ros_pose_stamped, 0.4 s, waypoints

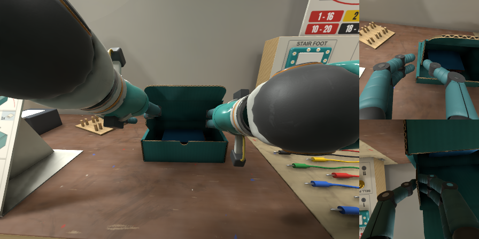R 521 -109 951, 91 -3 -41, 3 100 1, 0, tips 0 -9 145, 12 4 144, -12 5 146. L 493 94 974, 85 -1 -52, 0 -100 1, 15, tips 0 16 145, 12 -16 146, -12 -16 146. Base. Head 0 22. Camera 201 0 1081, 93 0 -37, 0 -100 0
right_pose: {position: {x: 0.5212, y: -0.1085, z: 0.9509}, orientation: {x: 0.018, y: 0.839, z: -0.003, w: 0.544}}
right_gripper: {position: 0.0000}
right_thumb: {thumb_x: 0.0000, thumb_y: -0.0094, thumb_z: 0.1447}
right_index: {index_x: 0.0115, index_y: 0.0037, index_z: 0.1445}
right_middle: {middle_x: -0.0115, middle_y: 0.0051, middle_z: 0.1464}
left_pose: {position: {x: 0.4934, y: 0.0939, z: 0.9736}, orientation: {x: 0.873, y: 0.004, z: 0.488, w: 0.006}}
left_gripper: {position: 0.0148}
left_thumb: {thumb_x: 0.0000, thumb_y: 0.0163, thumb_z: 0.1454}
left_index: {index_x: 0.0115, index_y: -0.0156, index_z: 0.1463}
left_middle: {middle_x: -0.0115, middle_y: -0.0157, middle_z: 0.1461}
base: {forward: 0.0000, left: 0.0000, turn_left: 0.000}
head: {pan: 0.001, tilt: 0.383}

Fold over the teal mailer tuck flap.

right_pose: {position: {x: 0.5223, y: -0.1092, z: 0.9488}, orientation: {x: 0.017, y: 0.840, z: -0.008, w: 0.542}}
right_gripper: {position: 0.0004}
right_thumb: {thumb_x: 0.0000, thumb_y: 0.0174, thumb_z: 0.1282}
right_index: {index_x: 0.0115, index_y: -0.0143, index_z: 0.1345}
right_middle: {middle_x: -0.0115, middle_y: -0.0140, middle_z: 0.1364}
left_pose: {position: {x: 0.4961, y: 0.1572, z: 0.9827}, orientation: {x: 0.891, y: -0.087, z: 0.445, w: 0.005}}
left_gripper: {position: 0.0151}
left_thumb: {thumb_x: 0.0000, thumb_y: 0.0157, thumb_z: 0.1452}
left_index: {index_x: 0.0115, index_y: -0.0158, index_z: 0.1462}
left_middle: {middle_x: -0.0115, middle_y: -0.0154, middle_z: 0.1460}
